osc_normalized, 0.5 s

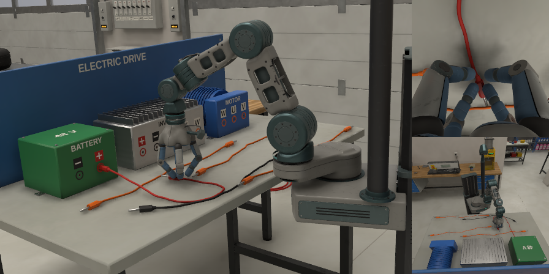R 521 88 880, 0 0 -100, 90 43 0, 24, tips 0 -24 155, 23 0 153, 0 19 156, -17 0 157. Base. Camera -111 1549 1431, 33 -90 -27, -94 -33 -6

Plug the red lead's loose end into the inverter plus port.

[-0.018, -0.016, 0.040, -0.004, -0.001, 0.389, 0.54, 0.000, -0.023, 0.012, 0.034, 0.000, 0.023, 0.000, 0.079, 0.012, -0.098, 0.000, 0.007, 0.000, 0.000, 0.000]
